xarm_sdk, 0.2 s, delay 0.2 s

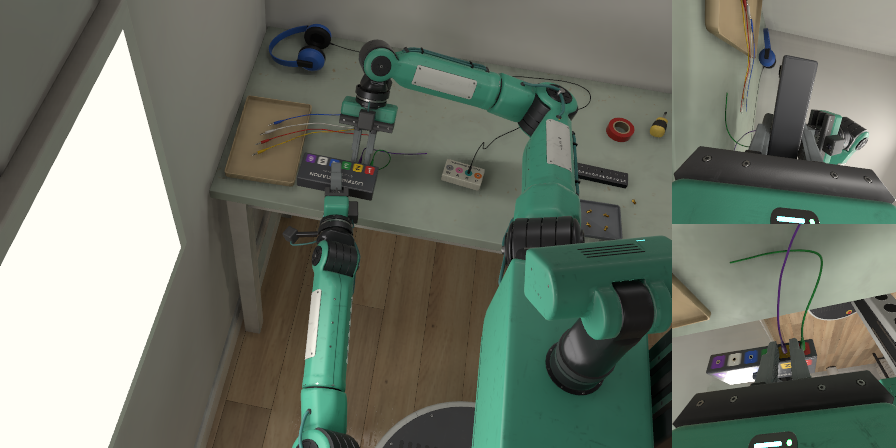R 419 -513 126, 1 51 -86, -100 3 0, 15. L 464 -465 117, 18 -98 0, 1 0 100, 30. Camera 346 428 1314, 7 -54 -84, -98 -19 4
right.set_servo_cartesian([419.0, -513.0, 126.0, 179.8, 30.7, -92.0])
right.set_gripper_position(119)
left.set_servo_cartesian([463.6, -465.2, 117.2, 90.1, 0.3, 10.6])
left.set_gripper_position(235)

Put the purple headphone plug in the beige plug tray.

right.set_servo_cartesian([419.0, -512.1, 121.7, 179.8, 30.7, -91.9])
left.set_servo_cartesian([463.8, -464.9, 117.8, 90.0, 0.4, 10.7])
left.set_gripper_position(4)
